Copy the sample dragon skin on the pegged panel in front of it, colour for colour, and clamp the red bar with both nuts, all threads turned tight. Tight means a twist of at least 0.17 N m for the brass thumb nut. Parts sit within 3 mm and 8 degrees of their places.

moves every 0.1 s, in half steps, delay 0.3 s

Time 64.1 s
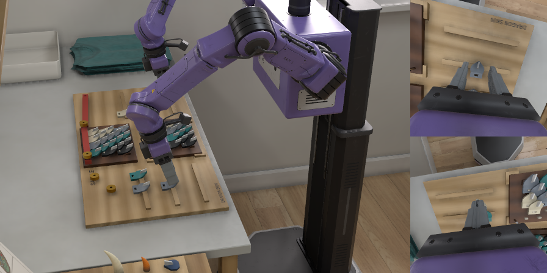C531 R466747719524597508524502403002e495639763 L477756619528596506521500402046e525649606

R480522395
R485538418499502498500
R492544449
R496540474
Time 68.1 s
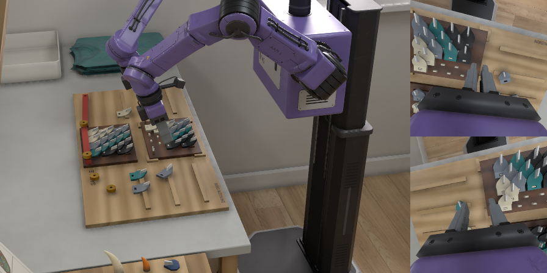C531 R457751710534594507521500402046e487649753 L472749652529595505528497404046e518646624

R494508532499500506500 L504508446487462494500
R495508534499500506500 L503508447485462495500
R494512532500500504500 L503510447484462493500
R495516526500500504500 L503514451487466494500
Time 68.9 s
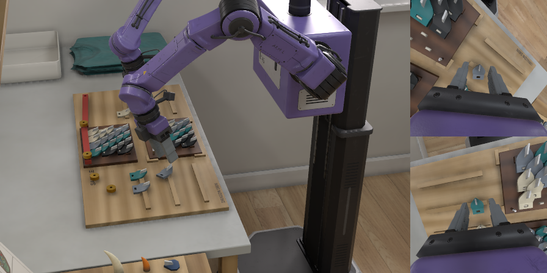C531 R455754720529596506521500402046e488647760 L474753635534594504563480425046e518647623

hold
hold
hold
L500500500500500500468
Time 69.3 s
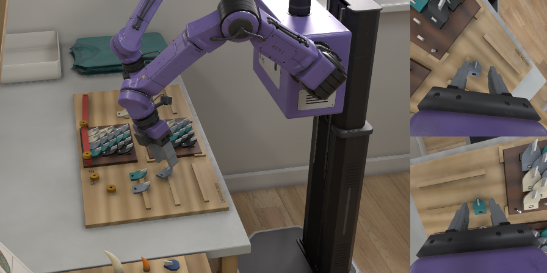C531 R456755721528596506521500402046e487648760 L474753633535594504566479427046e518647623

hold
hold
hold
L500504500
L498510501497500499500
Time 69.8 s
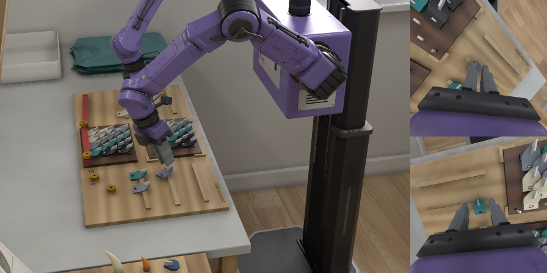C531 R455755721528596506521500402046e487648760 L474753633535594504566479428014e518647623

L497514502
L496516505497502499500
L498516504
L500518500
L501520497
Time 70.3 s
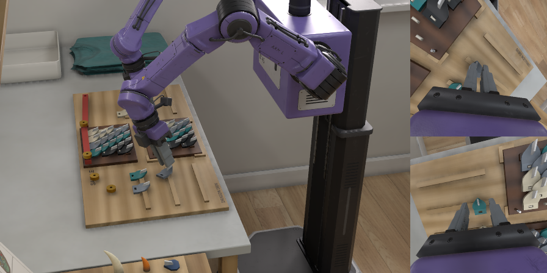C531 R455755721528596506521500402046e487648760 L473755634535594503565478428014e516648624

L502518496
L501512497
L502508499
L502504499
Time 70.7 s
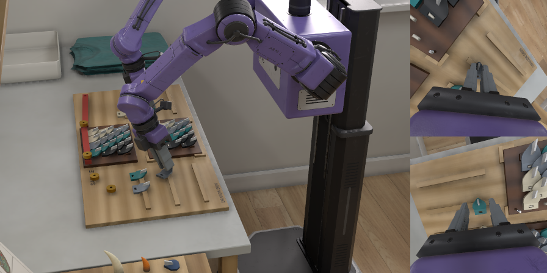C531 R455755721528596506521500402046e487648760 L473759634535594502565477427014e515650625

hold
hold
L502502499499500498486
hold
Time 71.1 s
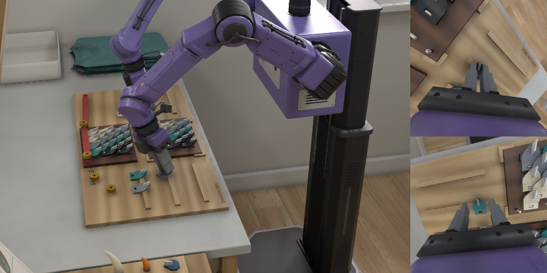C531 R455755721528596506521500402046e487648760 L473759633535594502565478427014e515650625

hold
hold
L501492502
L499472503501502502500e514484492
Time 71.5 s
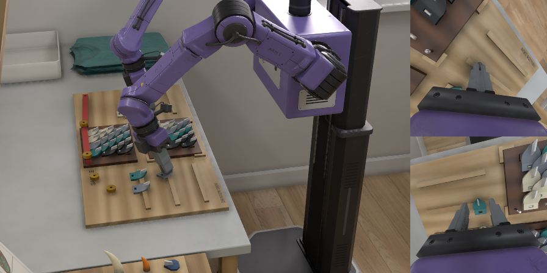C531 R456755721528596506521500402046e487648760 L473759633536593502565477427002e515651625

L499452517504508502500
L496438543507516503500
L496446573509524504500
L492466599512530504500
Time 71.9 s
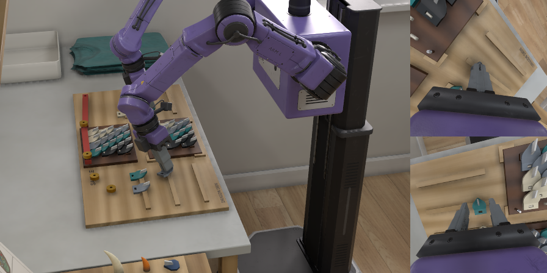C531 R455755721528596506521500402046e487648760 L473755634535594502564478426002e517648624

L491488611515532505500
L488498615515534505500
L490502614516534507500
L490500614516534507500e482518532
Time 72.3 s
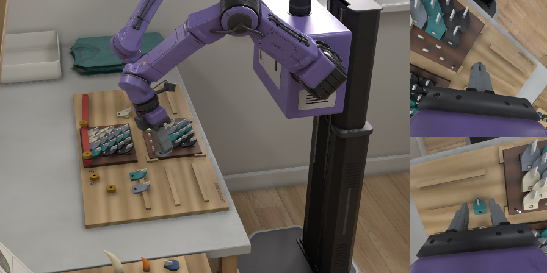C531 R456755721528596506521500402046e487648760 L472748649533595502551484415002e518645629

L491508608516532507500
L491522597515530505500
L495532571512524504500
L497536542507516503500
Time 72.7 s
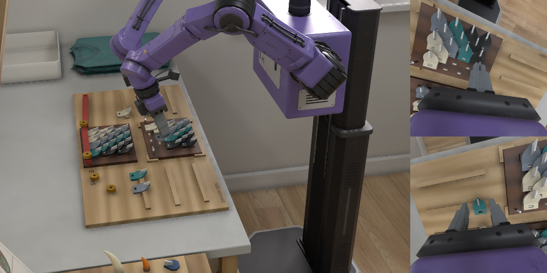C531 R456755721528596506521500402046e487648760 L470749669530595504533494406002e515648635

L499526517504508502500
L500514504
hold
hold
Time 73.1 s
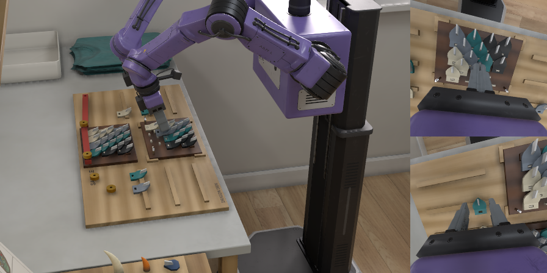C531 R455755721528596506521500402046e487648760 L469754679529596506521499402002e511653639

hold
R498510501500500500480 L500502500
R498520501500500500472 L499506498
R498524501 L499510498
R500520500 L499512498
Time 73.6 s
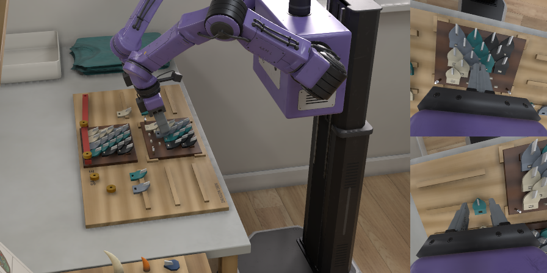C531 R455755721528596506521500402046e487648760 L469755679529596506521500402002e511653639

R499512498 L500512500
R502508499 L502512499
hold
R500502500500500500497
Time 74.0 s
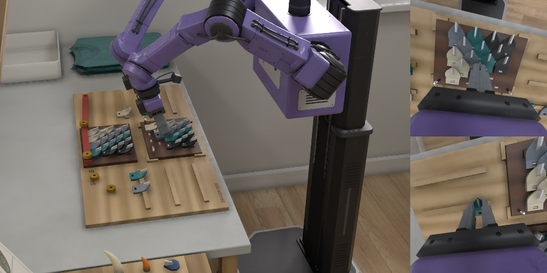C531 R455759721529596506521500402018e486650759 L469756679529596506521500402002e511654639

hold
R499500498500500500485 L502506499500500500514
hold
L500504500
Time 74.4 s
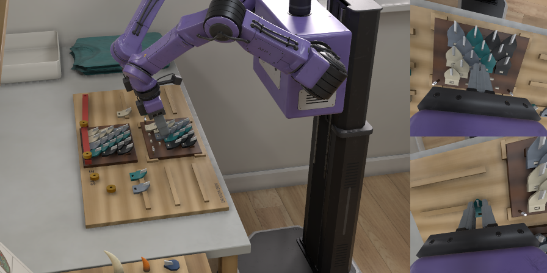C531 R455760721528596506520500402015e486650759 L469757679528596506521500402002e510654640

hold
R500496500 L500498500500500500506
R500478500 L501486502
R502458496 L501470497500500500524
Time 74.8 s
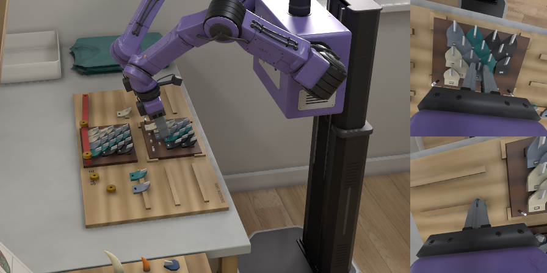C531 R455760721528596506521500402003e486650759 L469758679528596506521500402016e510654640

R509440473e520474502 L497460476
R517436447 L492462449
R524454420 L486476412
R529478402 L480490388
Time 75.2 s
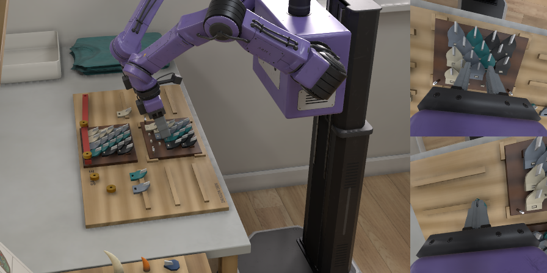C531 R456754720528596506521500402003e488647759 L469754678528596506521500402046e512652639

R533494393 L479498374e508504429
R534500390 L479500370
R535500392 L479500370
R535500392 L479500370
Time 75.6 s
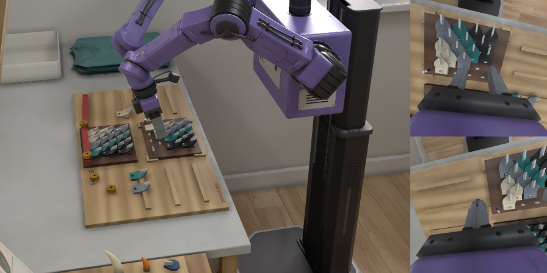C531 R460748707528596507521501402003e490645751 L467751663528596506521500402046e514650629

R535500392 L479500370
R534504395 L480502372
R529516405e501534441 L480506379
R526530421 L482514394
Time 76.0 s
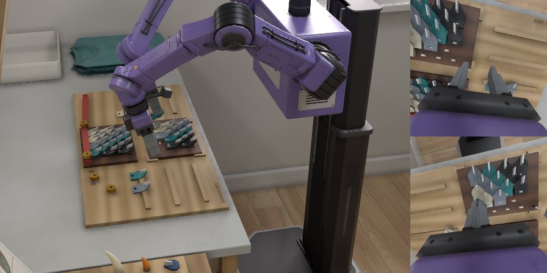C531 R466748688528596507521501402002e491648738 L463751640528596506521500402046e516653617

R515536448 L486522424
R508534474 L493530455
L496522482
R501510502
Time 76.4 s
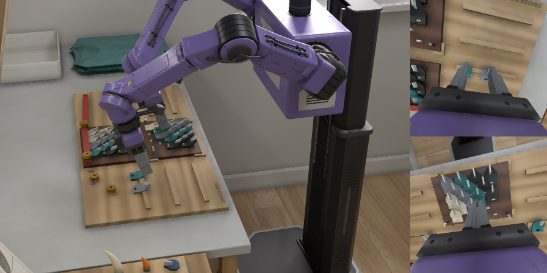C531 R471751671529596507521501402002e491654728 L459752620528596507521501402046e516657610

L500502500
hold
R500500500
L500502500500500500480
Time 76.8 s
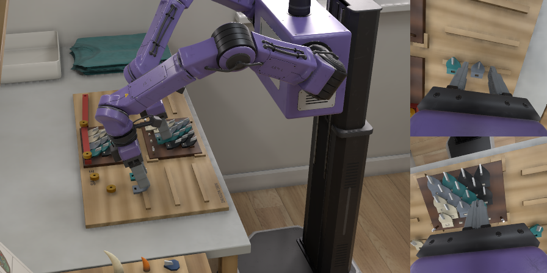C531 R471755669529596506520500402002e491656727 L459756616528596506521500402046e515660610

L500510500500498500500
R501504502 L500518500500496500484
R501508502 L499522498e494516494
R501512502 L499520498e496514493
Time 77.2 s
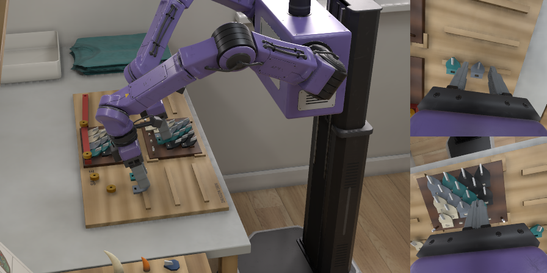C531 R471755669529596506520500402002e491656727 L459756616528596506521500402026e515660610

R500512500 L500514500500500500500
R500510500
hold
R500504500 L500500500500500500497
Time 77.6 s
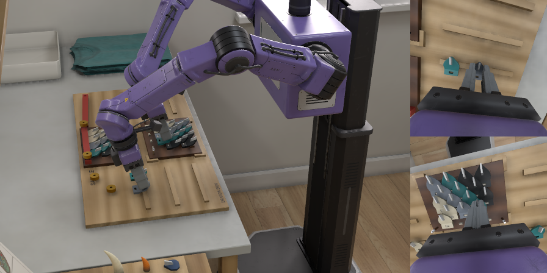C531 R471756670529596506520500402002e491657726 L459759615528596507522500403018e514662609

L500500500
R500500500500500500514 L500500500500500500484
hold
hold
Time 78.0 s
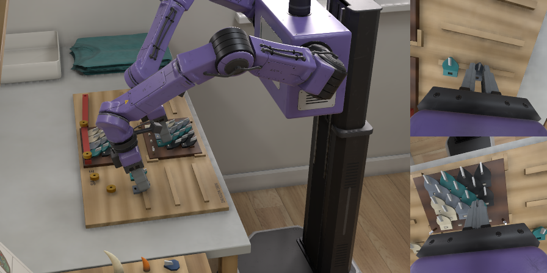C531 R471757670529596506520500402002e491657726 L459760615528596506522500403015e514662609

R500500500
R500492500500500500505 L500490500
R500476500 L501470502
R493464511500500500524 L502448518
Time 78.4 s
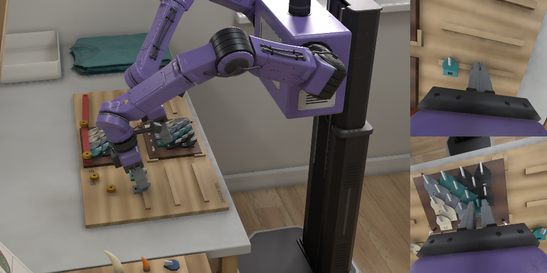C531 R471757670529596506520500402016e491657726 L459760615528596506522500403003e514662609

R481460530 L507434545
R463470555 L509442576
R444482577 L512466603
R434494592499498498500 L512488615
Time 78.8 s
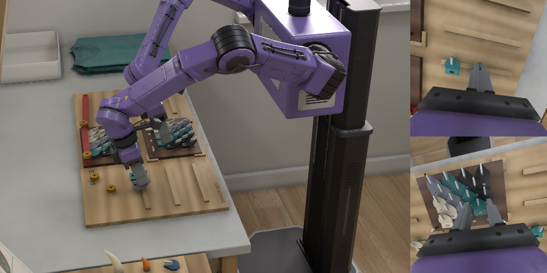C531 R471753670528596506521500402045e491654728 L459754617528596507522500403003e516657610

R432498596 L510498620502502499500e490488548
R432500596 L512500619e489492547
R432500596 L514500623e489494551
R432500596 L516498622e488494557
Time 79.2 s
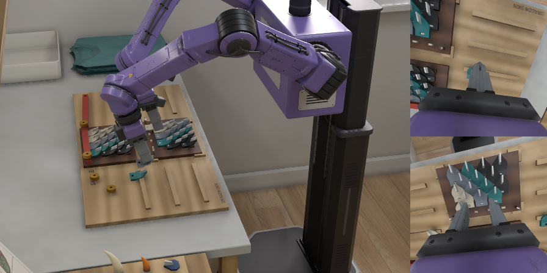C531 R460750686529596506521499402045e488652738 L461748637528596506522500402003e516652618

R432500596 L514500623500500500500e488498561
R434504595 L512508612
R436510591 L510522597
R446518573 L508532570
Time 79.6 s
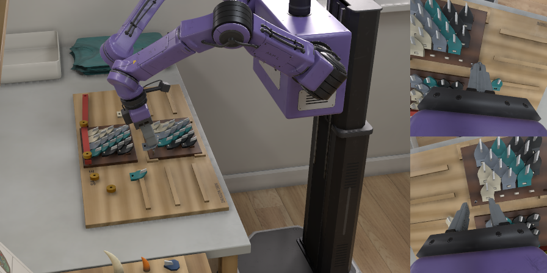C531 R449750701529596506521499402045e484654748 L463748656528596506521500402003e514651628

R464528548 L505534539
R482526525e487522513 L503526517
R494518509 L500514504
L500506500
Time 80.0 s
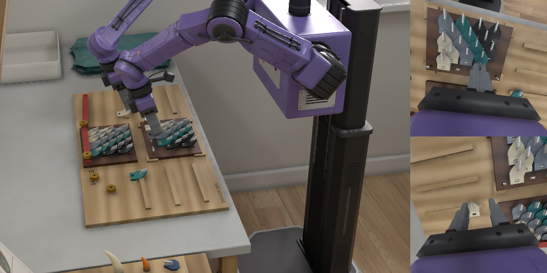C531 R438752716529595505521499402045e481657754 L465752672529596506521499402003e511654636

hold
hold
R502510499500502500480 L500502500500502500500
R501520497501504502473 L500504500
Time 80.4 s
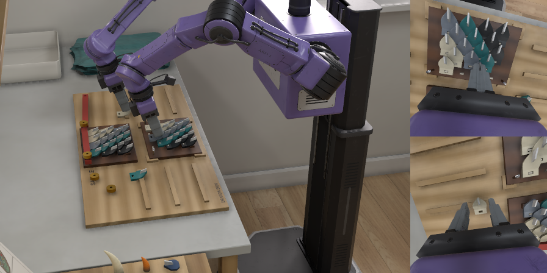C531 R437755718529596506521500402045e480659755 L465755673529596506521500402003e510655637

R501524497 L500508500
R500520500500504500500 L500510500
R500514500500502500500 L500512500
L500510500
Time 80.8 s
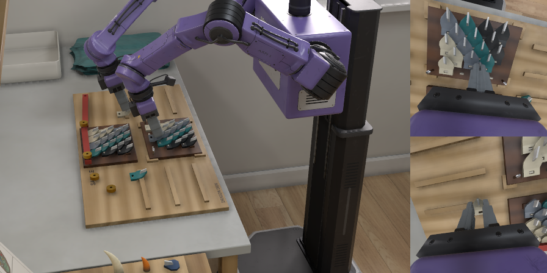C531 R437758717529596506520500402018e480660754 L465756673529596506520500402003e510655637

L502508499
R500500500500500500497 L502504499
hold
R500500500500500500485 L502502499500500500515
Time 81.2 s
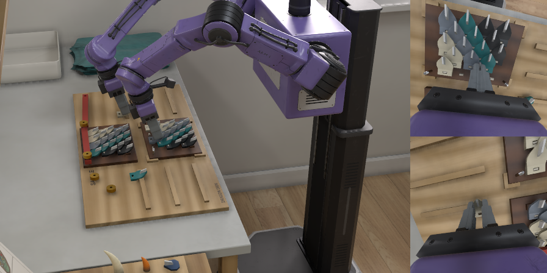C531 R437760717529596506519500402018e479661754 L465757673528596506521500402003e509656637

L500502500500500500513
hold
hold
R500490500 L500492500500500500506
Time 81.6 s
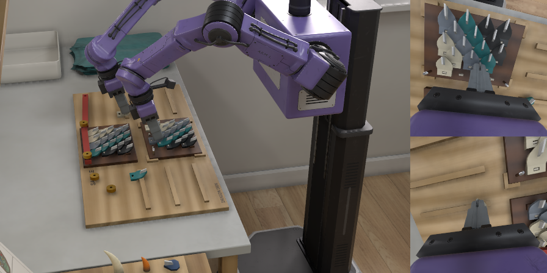C531 R437760717529596506519500402003e479661754 L465758673528596506520500402018e509656637

R500468500 L500476500
R509448488 L499464487500500500526
R525434468 L494462464
R544442445 L487470437
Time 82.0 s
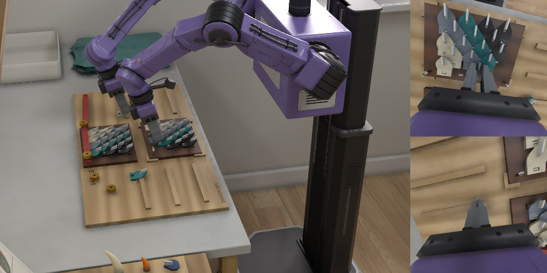C531 R437758717529596506519500402002e480660754 L465756673529596506520500402022e510656637

R556464426500498500500 L481484415
R563486415 L479494405
R565498411 L477500401
R567500410499498498500e513492457 L478500403e504512449
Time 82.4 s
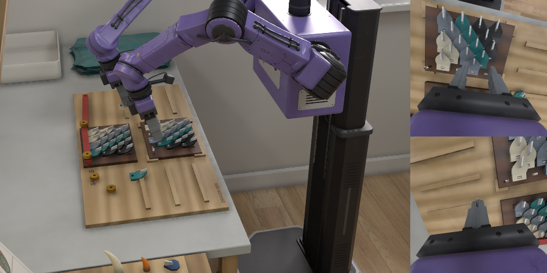C531 R443748709528596506519500402002e484653751 L463751664528596506520500402046e512653632

R568500412e513496457 L480500402
R564508416 L480502402
R556524426 L480510402
R541534444 L480518418
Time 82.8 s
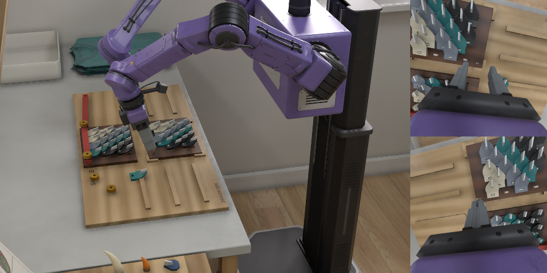C531 R453748695528596506520500402002e487651743 L459751649529596506521500402046e512655623

R525536468 L487528445
R512526488 L493528469
R503514498
R501504502500498500500
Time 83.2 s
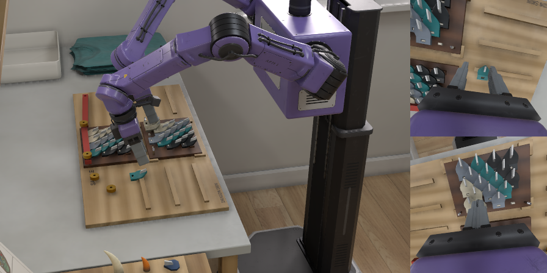C531 R462752683529596506521500402002e488653736 L456753633529596506521500402046e512659617

hold
R500500500
hold
L498506501500500500480
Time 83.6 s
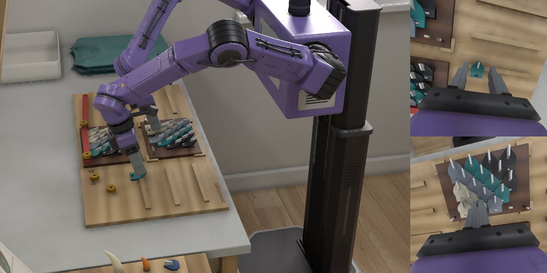C531 R463755683529596506521500402002e488654735 L455756630529596506520500402046e511660617

R500502500 L498516501
R500506500 L500522500500498500481
R500510500 L500522500
R500512500 L500516500
